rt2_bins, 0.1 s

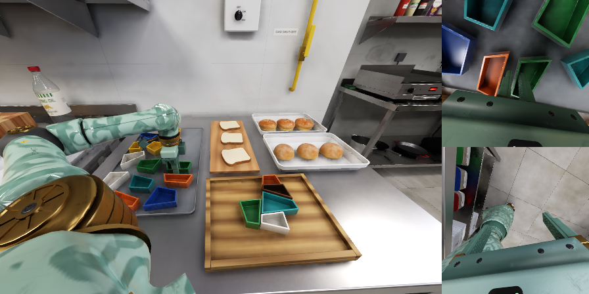R 348 -329 1088, 0 0 -100, -1 -100 0, 110. L 314 515 903, 0 0 -100, 59 81 0, 15. Base. Head 50 34. Camera 161 68 1302, 53 64 -56, 77 -64 0

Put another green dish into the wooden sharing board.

0 128 128 128 128 128 128 0 128 128 128 128 128 128 220 128 128 128 128 128
